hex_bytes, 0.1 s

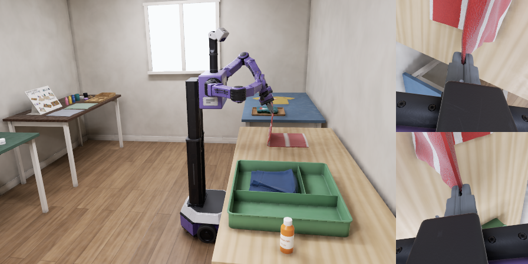R 503 558 2218, 42 90 -8, 89 -43 -17, 3. L 559 558 2515, 42 90 -8, -89 43 17, 4. Base. Camera 831, -1 30 95, 100 4 0

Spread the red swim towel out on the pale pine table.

7FD765852800800800FFF7FC8A2856800800800FFF800800800
